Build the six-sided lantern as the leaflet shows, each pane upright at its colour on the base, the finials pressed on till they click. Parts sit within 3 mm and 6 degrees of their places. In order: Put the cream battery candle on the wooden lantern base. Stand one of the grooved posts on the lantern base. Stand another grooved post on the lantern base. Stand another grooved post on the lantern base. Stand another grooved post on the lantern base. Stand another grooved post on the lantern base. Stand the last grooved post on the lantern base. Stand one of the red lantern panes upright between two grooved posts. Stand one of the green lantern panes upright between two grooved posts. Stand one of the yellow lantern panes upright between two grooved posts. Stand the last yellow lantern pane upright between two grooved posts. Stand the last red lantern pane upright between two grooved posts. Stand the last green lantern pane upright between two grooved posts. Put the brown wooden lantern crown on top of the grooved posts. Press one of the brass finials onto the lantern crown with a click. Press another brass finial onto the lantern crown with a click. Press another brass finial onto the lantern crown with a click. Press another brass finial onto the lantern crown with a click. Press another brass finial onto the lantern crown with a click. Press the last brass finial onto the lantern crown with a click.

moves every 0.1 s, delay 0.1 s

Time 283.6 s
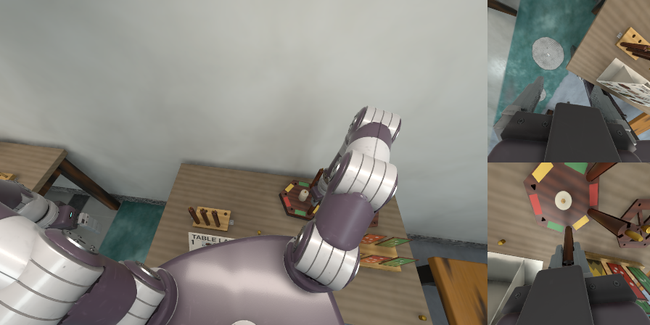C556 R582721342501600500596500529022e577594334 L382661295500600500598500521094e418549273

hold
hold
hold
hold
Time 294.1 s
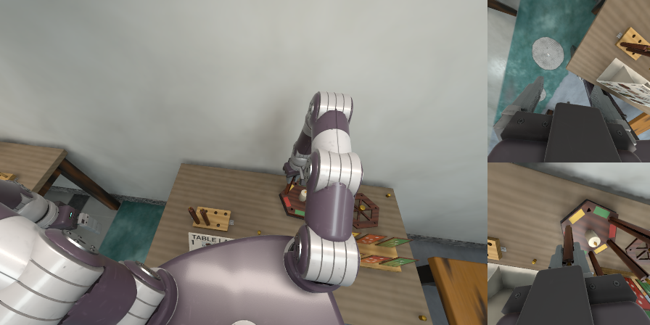C556 R558716367500600500596500527021e554591346 L382661295500600500598500521094e418549273

R500503499
hold
hold
hold
R500506499
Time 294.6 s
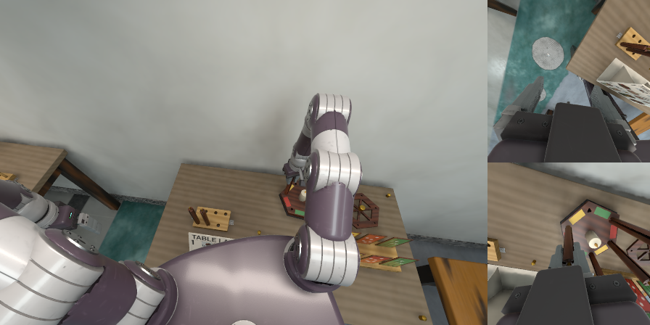C556 R558718367500600500596500527021e554593346 L382661295500600500598500521094e418549273

R500512499
R501509499
R501503499
hold
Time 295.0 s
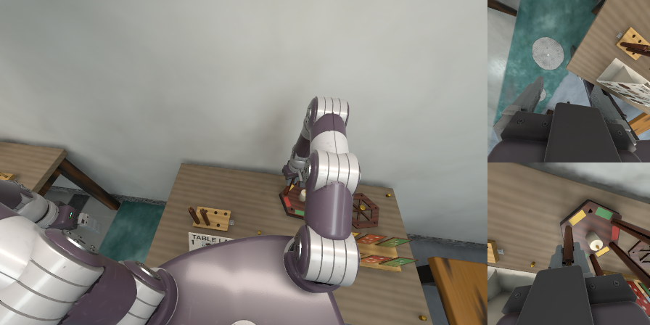C556 R558721368500600500596500527021e555596347 L382661295500600500598500521094e418549273

hold
R500501499500500500513
hold
hold
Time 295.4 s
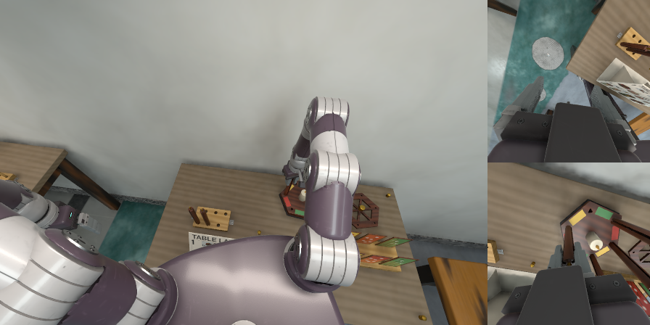C556 R558721368500600500596500527034e555596347 L382661295500600500598500521094e418549273

R501499499
hold
hold
hold
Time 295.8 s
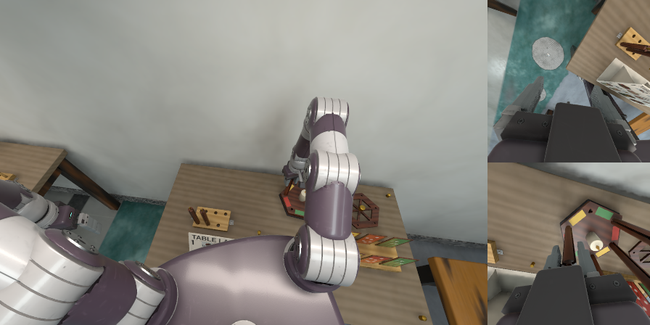C556 R558721367500600500596500527034e555596347 L382661295500600500598500521094e418549273

hold
R500487499500500500504
R500472499
R498460497500502500500
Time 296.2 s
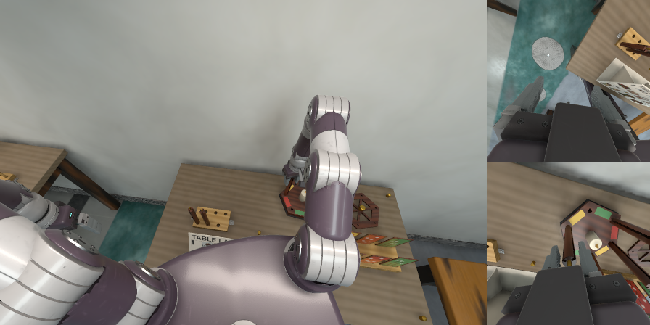C556 R557718367500600500596500527038e554595346 L382661295500600500598500521094e418549273

R493454494500505500500
R480456488500512500500
R465463481499521501500
R453474475499529501500
